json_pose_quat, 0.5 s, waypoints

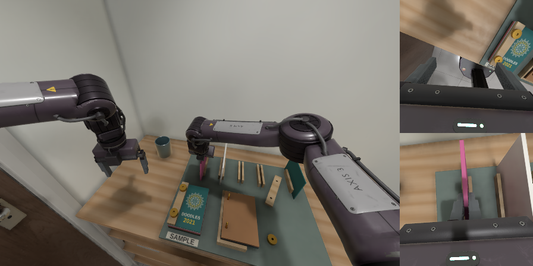R 665 -87 128, 53 -19 -82, -34 -94 0, 7. L 481 200 263, 0 0 -100, 0 -100 0, 110. Base. Camera 144 -8 658, 80 -9 -60, -11 -99 0
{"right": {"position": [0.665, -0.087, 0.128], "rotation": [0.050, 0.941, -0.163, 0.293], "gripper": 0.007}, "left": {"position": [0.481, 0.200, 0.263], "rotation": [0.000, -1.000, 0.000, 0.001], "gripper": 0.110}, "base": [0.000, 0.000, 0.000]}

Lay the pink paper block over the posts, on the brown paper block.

{"right": {"position": [0.648, -0.090, 0.186], "rotation": [0.025, 0.940, -0.171, 0.295], "gripper": 0.000}, "left": {"position": [0.481, 0.201, 0.263]}}
